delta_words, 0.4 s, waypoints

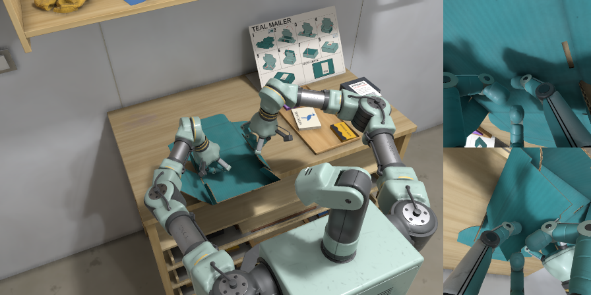R 67 937 1001, -22 97 10, -91 -17 -38, 10, tips 0 -1 148, 16 11 108, -16 9 108. L -67 1047 1007, 32 94 14, -87 35 -36, 10, tips 0 -1 144, 16 -10 108, -16 -10 108. Base. Camera 1061, -4 68 73, 100 5 0

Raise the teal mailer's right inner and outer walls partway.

R right 24 up 13 away 12 tipaway 0 open 1t500505497i500498500m499500500 L left 4 down 12 near 3 tipnear 1 tipleft 1 open 17t500527512i501500501m500501500 B500500500
